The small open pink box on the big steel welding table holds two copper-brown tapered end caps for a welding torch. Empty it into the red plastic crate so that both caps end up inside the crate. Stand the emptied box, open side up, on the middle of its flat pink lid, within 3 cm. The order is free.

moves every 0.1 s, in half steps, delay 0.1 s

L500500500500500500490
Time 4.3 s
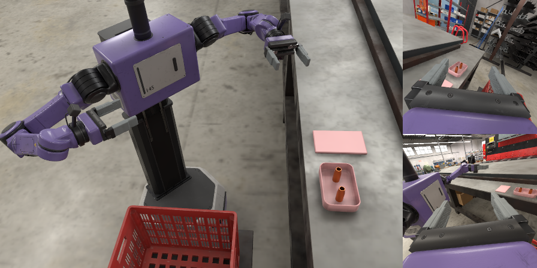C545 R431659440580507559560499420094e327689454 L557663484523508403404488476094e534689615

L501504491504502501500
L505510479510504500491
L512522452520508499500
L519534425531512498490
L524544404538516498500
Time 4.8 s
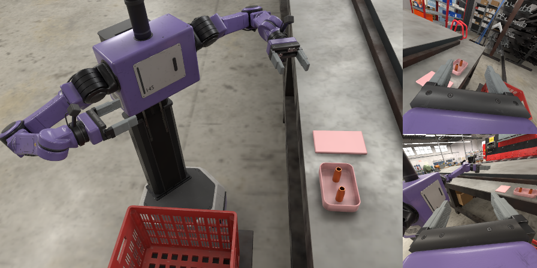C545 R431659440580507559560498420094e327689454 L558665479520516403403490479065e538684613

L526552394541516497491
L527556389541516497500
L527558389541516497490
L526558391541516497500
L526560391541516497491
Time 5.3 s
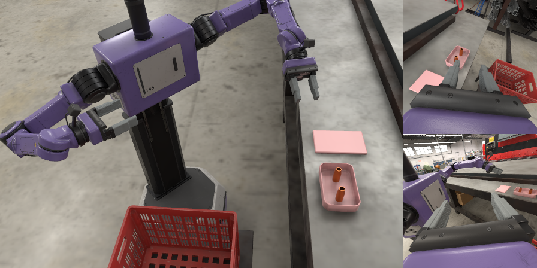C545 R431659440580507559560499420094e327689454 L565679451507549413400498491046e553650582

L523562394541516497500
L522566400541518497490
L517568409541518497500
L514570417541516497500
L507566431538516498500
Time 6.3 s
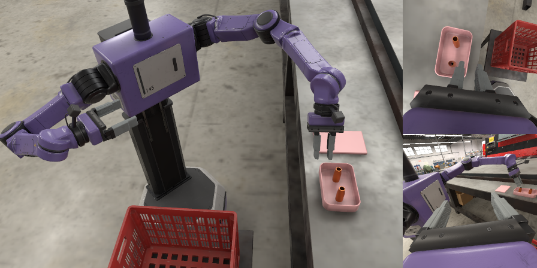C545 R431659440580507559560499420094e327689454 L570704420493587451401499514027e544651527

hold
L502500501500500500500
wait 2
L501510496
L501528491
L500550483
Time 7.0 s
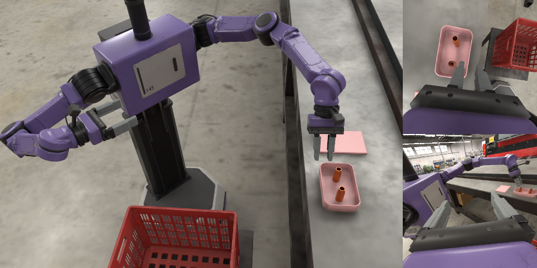C545 R431659440580507559560499420094e327689454 L570705420493587452401500514027e543652525

L500564476
L498568472
L498560472
L499546477
L497532483
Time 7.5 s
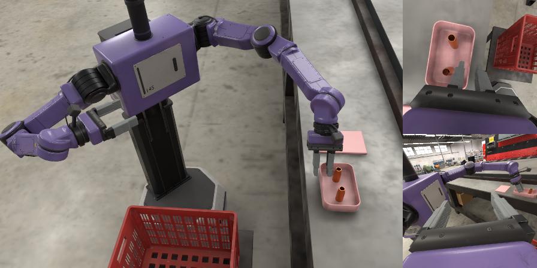C545 R431659440580507559560499420094e327689454 L570719415493588452401500514027e540661518

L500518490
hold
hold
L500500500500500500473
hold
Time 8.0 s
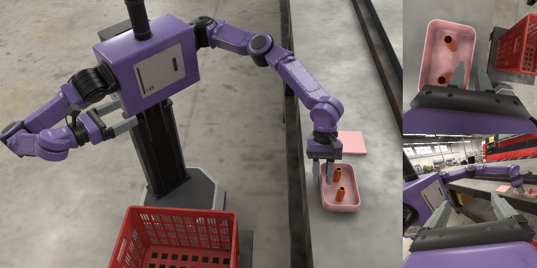C545 R431659440580507559560499420094e327689454 L570723413493587452401500514027e537665514

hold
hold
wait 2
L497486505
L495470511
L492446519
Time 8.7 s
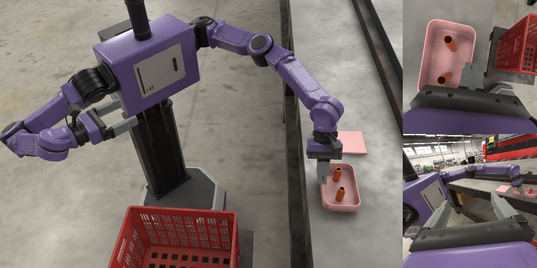C545 R431659440580507559560499420094e327689454 L569723413493588452401500514002e537665514

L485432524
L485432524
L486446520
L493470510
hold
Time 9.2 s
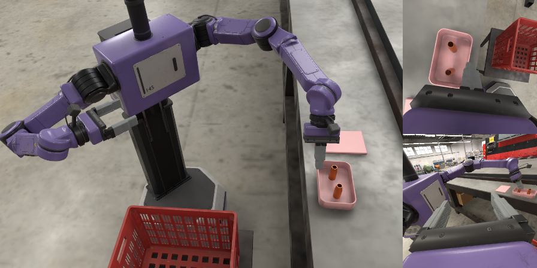C545 R431659440580507559560498420094e327689454 L567709417494587452401500514000e542654522

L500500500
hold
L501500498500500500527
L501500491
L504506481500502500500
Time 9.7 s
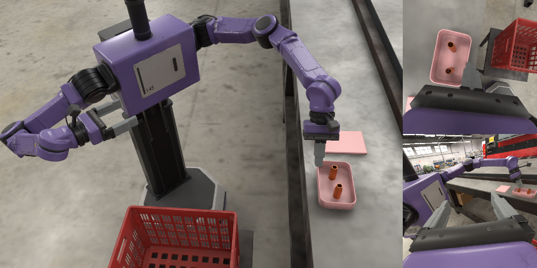C545 R431659440580507559560499420094e327689454 L567708418493587452401500514002e542653523

L505518469500506500500
L504532466500508500500
L503548475
L502554487
L501550496
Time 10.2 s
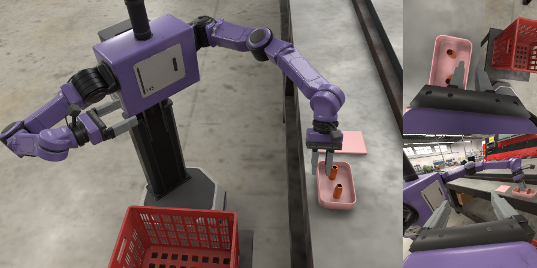C545 R431659440580507559560499420094e327689454 L567713412491588453402500518027e536661514

L500542500
L502532501
L502520501
L500510500
L500504500
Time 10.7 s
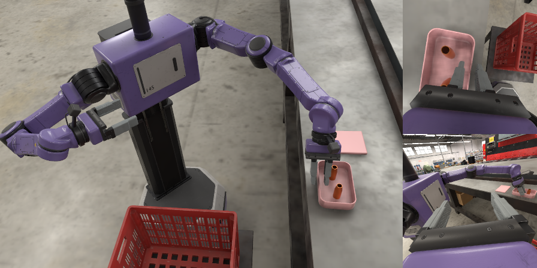C545 R431659440580507559560499420094e327689454 L568722411491587452402500518027e536666512

hold
L500500500500500500473
hold
hold
hold
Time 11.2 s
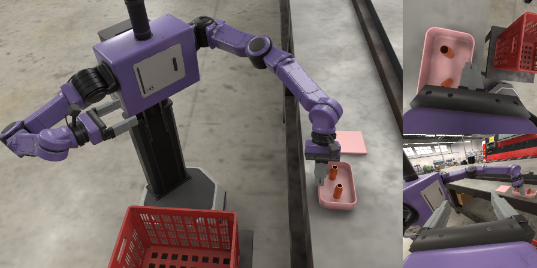C545 R431659440580507559560499420094e327689454 L568723411491587452402500518002e535666512

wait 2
L497486505
L495470511
L491446516
L488432521
L485432521
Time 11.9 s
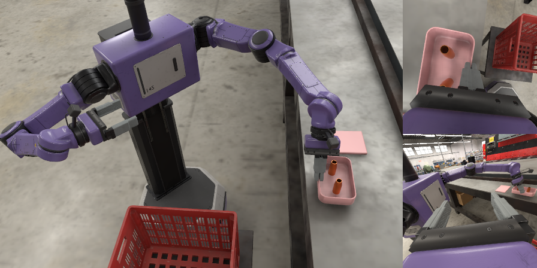C545 R431659440580507559560499420094e327689454 L567717413492587452402500517002e538662516

L489446519
L493468510
hold
hold
hold
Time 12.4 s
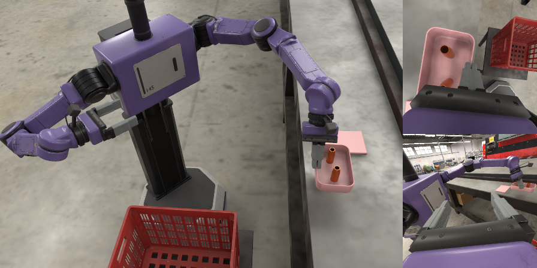C545 R431659440580507559560499420094e327689454 L565708416491588452402500518002e541654521

hold
L494484501500498500500
L484472498500496500500
L457466492500490500500
L426470487500484500500
L399476483500478497500
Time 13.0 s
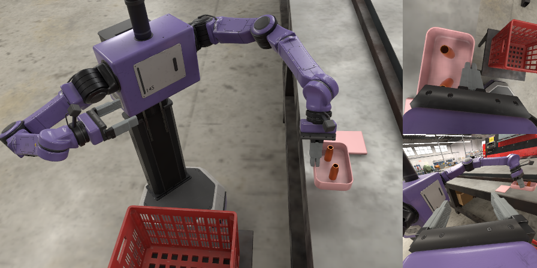C545 R431659440580507559560499420094e327689454 L560704415493588452401499513002e541649522

L385482480501476498500e472446495
L377488479500476500500e462446485
L377492479500476500500
L376496481500476500500
L376498481500478500500
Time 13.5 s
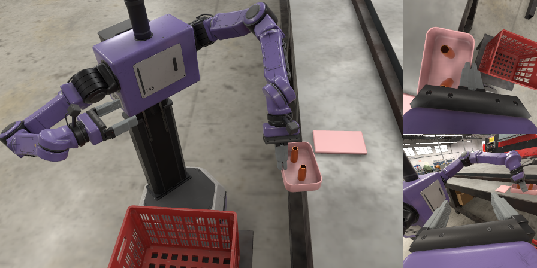C545 R431659440580507559560499420094e327689454 L536701411502588452400500496002e534640520

L375498480500478500500
L376500478499476502500
L376500478501476508500
L377498479504476515500
L391494482506478526500
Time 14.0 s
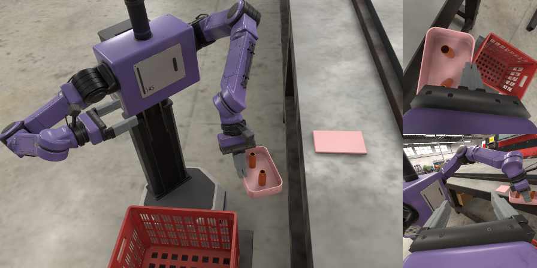C545 R431659440580507559560499420094e327689454 L507701406510588453403498477002e519633512

L407494486506482533500
L420492488505484538500
L428492488506486541500
L429492489504484542500
L430492488503486541500e496522488
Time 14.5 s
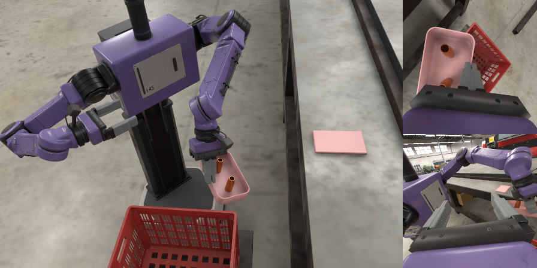C545 R431659440580507559560499420094e327689454 L484699402493591459411476462002e512638505

L430492488500486542500
L432494489500486542500
L435496491500484542500
L438496491500484542500
L440500492497486542500
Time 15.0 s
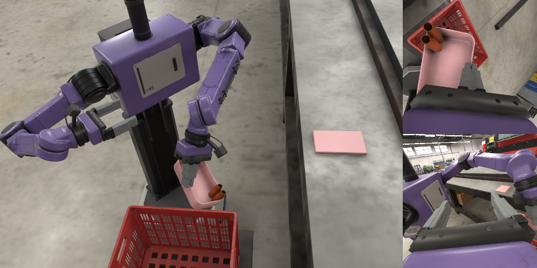C545 R431659440580507559560499420094e327689454 L468698400468585458429449451002e512644502

L444504492497486542500
L452510495496486541500
L459512496496486541500
L467516499494486543500
L474520499493488541500
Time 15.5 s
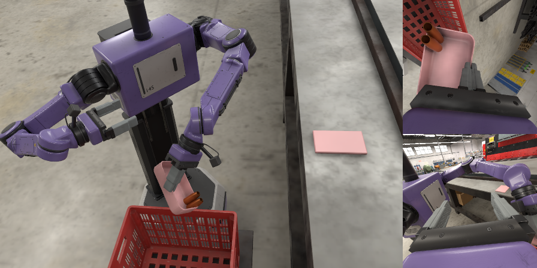C545 R431659440580507559560499420094e327689454 L454700398445568450459427445002e518655502

L481524499492490543500
L487526501492492543500
L495530504492492543500
L502530504492494543500
L508530503489496544500
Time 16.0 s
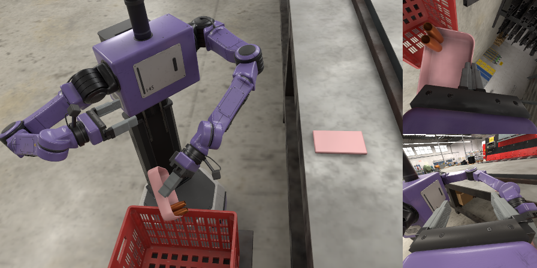C545 R431659440580507559560499420094e327689454 L451705397431545443488416447002e525670504

L512530504489498544500
L514530505489500544500
L517528504490500545500
L514528505490500545500
L515528503489498544500
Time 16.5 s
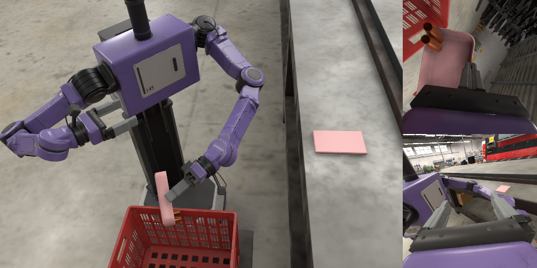C545 R431659440580507559560499420094e327689454 L454713398421511439522414455002e522702512

L512528504489498544500
L512526504489500544500
L509522504490500542500
L509520504492500536500
L506516502495500528500
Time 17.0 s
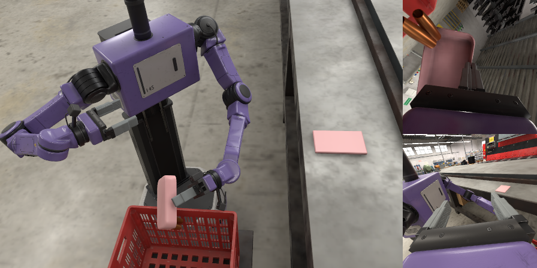C545 R431659440580507559560499420094e327689454 L457719399423479440551423461002e509716514

L504510501496500519500
hold
L502502501
hold
hold
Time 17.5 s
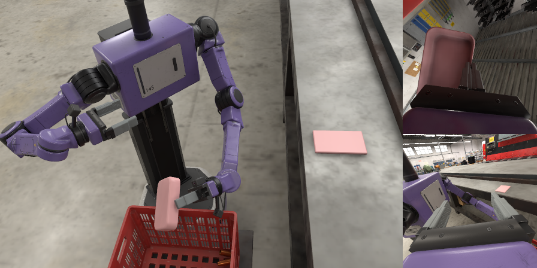C545 R431659440580507559560499420094e327689454 L458721399426470440559428463002e505717513

L500492500502498494500
L500482500504496488500
L503470502506494477500
L510464507509492467500
L517458510510490461500e593460521
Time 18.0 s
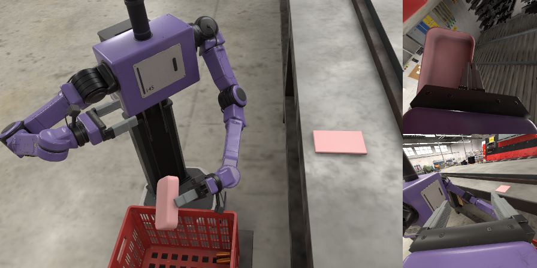C545 R431659440580507559560499420094e327689454 L458717399425479437553424463002e513716517

L525456513510490461500e599436516
L533456516512490462500
L539456518513490460500
L549454520513490460500
L557452523515490462500
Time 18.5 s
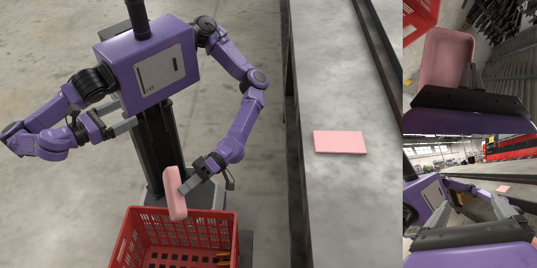C545 R431659440580507559560499420094e327689455 L464709402428506431532415459002e532701519

L569454527517488463500
L576454527517488463500
L587456530517488463500
L593456531519490462500
L596458534519490462500
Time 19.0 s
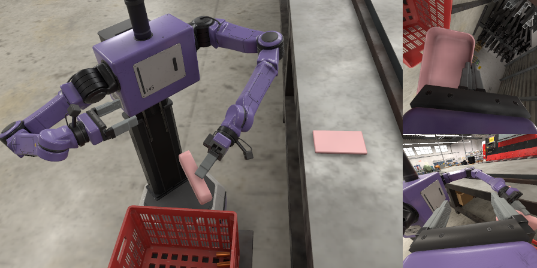C545 R431659440580507559560499420094e327689454 L480698408441534427510413451002e545665524

L598462535521490463500
L601466534521488463500e481396541
L599472533524488463500
L600476532524488463500
L600482532524490463500
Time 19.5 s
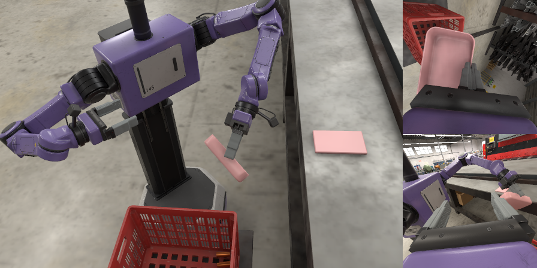C545 R431659440580507559560499420094e327689454 L503690416462560429491422439002e544638534

L602488533523490465500
L602494533524488466500
L602500533524488466500
L602504533525488464500
L603508534527490465500e470470491
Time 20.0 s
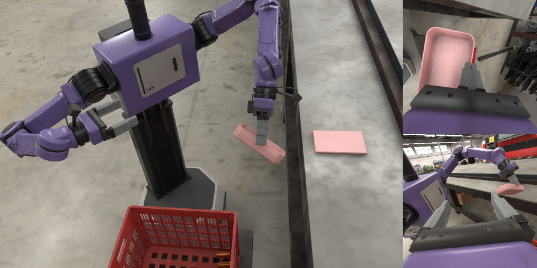C545 R431659440580507559560499420094e327689454 L527687424488579440478438424002e539627539

L605510532529490466500e470476484
L605512532529488466500
L606514533529488466500
L606518533527488468500
L606520533529490469500
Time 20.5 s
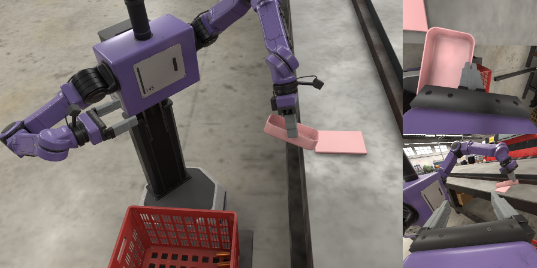C545 R431659440580507559560499420094e327689454 L552689432515589458472463412002e533622536

L602524533529490469500
L600526532531488470500
L602532533530486472500
L603536534527484475500
L602544533519484484500
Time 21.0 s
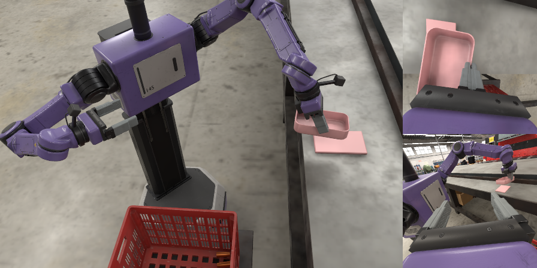C545 R431659440580507559560499420094e327689454 L577694439540590481475490404002e530626528

L591548530511484491500
L565548522504488498500
L536540511501492498500
L510524503
L500510500
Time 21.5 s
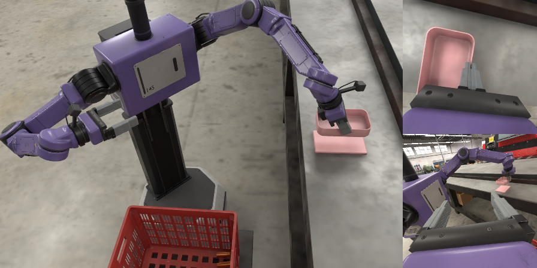C545 R432659440580507559560499420094e327689454 L595704446547588493486500401002e533635523

hold
hold
hold
L500514500e497504490
L500530500
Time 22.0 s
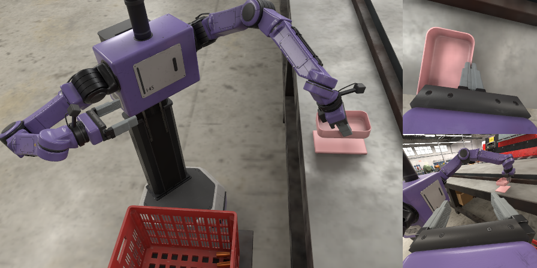C545 R431659440580507559560499420094e327689454 L596705446548587493486500401002e534636522

L500548500500498500500
L500558500
L502556501
L500546503
L499532502
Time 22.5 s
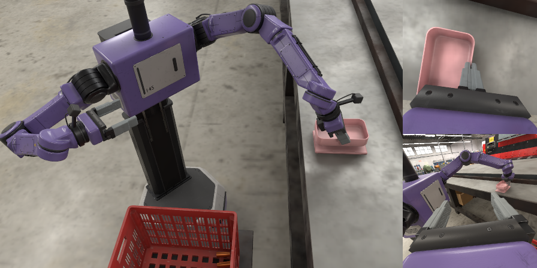C545 R431659440580507559560499420094e327689454 L596716446548588494487500401002e534640520

L497522500
hold
L500502500
hold
hold
L502502501500500500528
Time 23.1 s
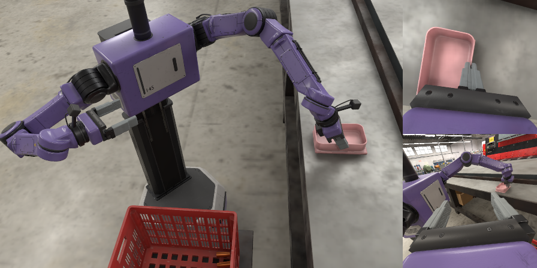C545 R431659440580507559560499420094e327689454 L596720446548587494487500401002e535642519

hold
hold
hold
L497490500500500500510
L490476500
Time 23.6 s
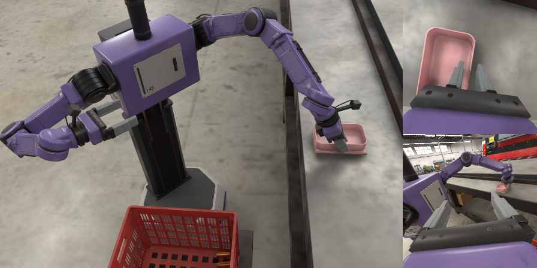C545 R431659440580507559560499420094e327689454 L596720446548587494487500401040e535642520

L482450502500500500518
L470424504
L465402505500500500518
L462394505
L464400506502500501518e470446518
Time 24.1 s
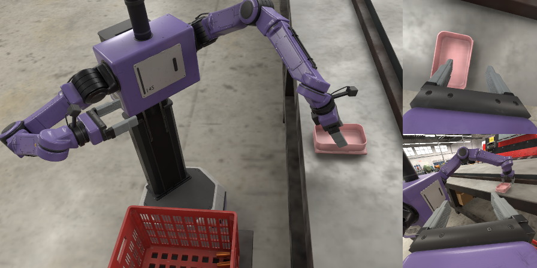C545 R431659440580507559560499420094e327689454 L590705446548587493487500401076e532633523

L469416505
L479444502
L490472500
hold
hold
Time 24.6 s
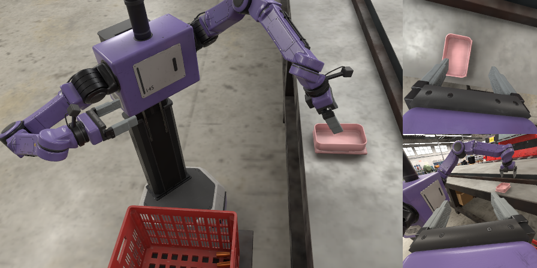C545 R431659440580507559560499420094e327689454 L585691447548588494487500401094e527625526

hold
hold
hold
hold
hold
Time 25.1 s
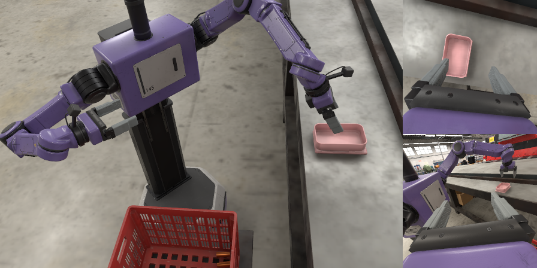C545 R431659440580507559560499420094e327689454 L585691447548588494487500401094e527625526

hold
hold
hold
hold
hold
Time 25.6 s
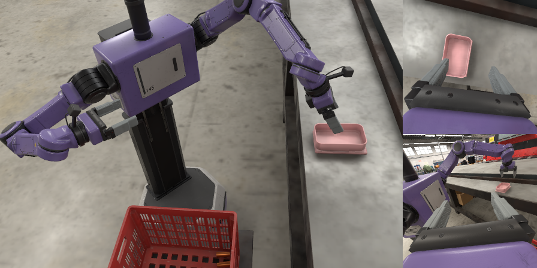C545 R431659440580507559560499420094e327689454 L585691447548588494487500401094e527625526

done
